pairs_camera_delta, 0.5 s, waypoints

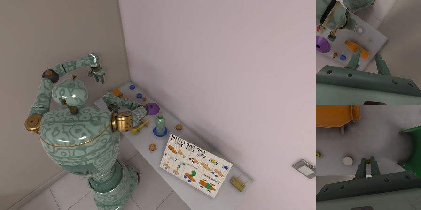R -360 60 1504, 11 55 83, 80 44 -40, 14. L -457 -188 1378, 0 65 76, -88 -36 31, 46. Base. Camera 1230, 0 -65 -76

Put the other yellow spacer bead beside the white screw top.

R: position x=+0 y=+7 z=+7 rotation rx=+0.3 ry=-0.2 rz=+0.0 grip=-3 | L: position x=+0 y=+0 z=+0 | base forward=+0 left=+0 turn_left=+0.0
